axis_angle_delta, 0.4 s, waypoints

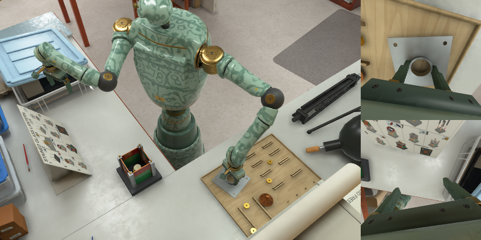R 408 -398 1122, 0 0 -100, 0 -100 0, 110. L 295 492 811, -1 0 -100, -45 -89 0, 55. Base. Camera 1028 661 2142, -54 -33 -77, -50 87 -2

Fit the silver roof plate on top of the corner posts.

right position: 0.0 0.0 0.0
left position: 1.6 -3.2 10.2; rotation: 0.01 -0.16 -0.99 1.4; gripper: 4.5
base: 0.0 0.0 0.0
